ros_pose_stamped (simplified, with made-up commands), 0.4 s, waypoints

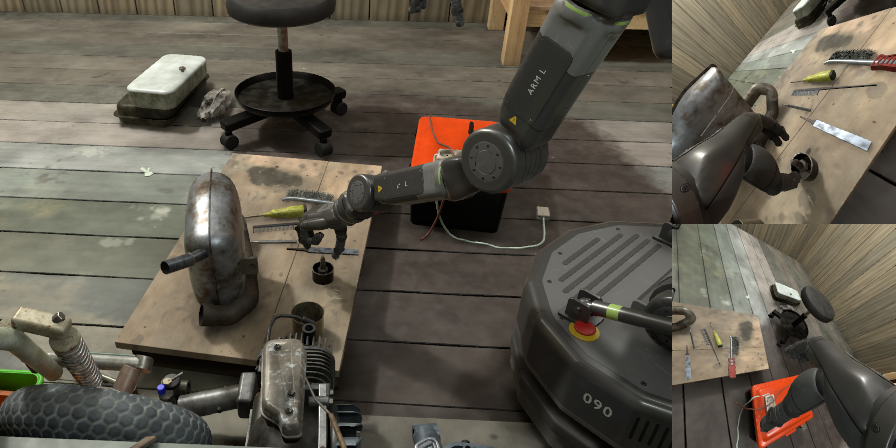R 604 5 603, 0 0 -100, 100 0 0, 96, tips 15 -12 123, 21 106 124, 4 106 125, -13 107 122, -28 104 102. L 604 302 171, 8 3 -100, -95 -28 -9, 50, tips 15 -14 124, 23 -80 125, 6 -79 125, -10 -40 66, -21 -39 60. Camera -199 960 965, 62 -53 -58, -65 -76 0
right_pose: {position: {x: 0.6037, y: 0.0055, z: 0.6025}, orientation: {x: -0.707, y: -0.707, z: 0.001, w: 0.000}}
right_gripper: {position: 0.0960}
right_thumb: {thumb_x: 0.0149, thumb_y: -0.0120, thumb_z: 0.1231}
right_index: {index_x: 0.0211, index_y: 0.1056, index_z: 0.1242}
right_middle: {middle_x: 0.0039, middle_y: 0.1063, middle_z: 0.1253}
right_ring: {ring_x: -0.0126, ring_y: 0.1067, ring_z: 0.1216}
right_little: {little_x: -0.0282, little_y: 0.1044, little_z: 0.1022}
left_pose: {position: {x: 0.6042, y: 0.3018, z: 0.1713}, orientation: {x: -0.801, y: 0.597, z: -0.026, w: 0.036}}
left_gripper: {position: 0.0497}
left_thumb: {thumb_x: 0.0151, thumb_y: -0.0144, thumb_z: 0.1244}
left_index: {index_x: 0.0235, index_y: -0.0796, index_z: 0.1254}
left_middle: {middle_x: 0.0058, middle_y: -0.0787, middle_z: 0.1253}
left_ring: {ring_x: -0.0097, ring_y: -0.0404, ring_z: 0.0664}
left_little: {little_x: -0.0213, little_y: -0.0392, little_z: 0.0598}

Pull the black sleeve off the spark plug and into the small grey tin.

right_pose: {position: {x: 0.6038, y: 0.0053, z: 0.6024}, orientation: {x: -0.707, y: -0.707, z: 0.001, w: 0.000}}
left_pose: {position: {x: 0.6038, y: 0.3023, z: 0.1690}, orientation: {x: -0.801, y: 0.597, z: -0.026, w: 0.037}}
left_gripper: {position: 0.0501}
left_thumb: {thumb_x: 0.0152, thumb_y: -0.0141, thumb_z: 0.1244}
left_index: {index_x: 0.0236, index_y: -0.0790, index_z: 0.1255}
left_middle: {middle_x: 0.0058, middle_y: -0.0789, middle_z: 0.1254}
left_ring: {ring_x: -0.0098, ring_y: -0.0404, ring_z: 0.0659}
left_little: {little_x: -0.0208, little_y: -0.0392, little_z: 0.0599}
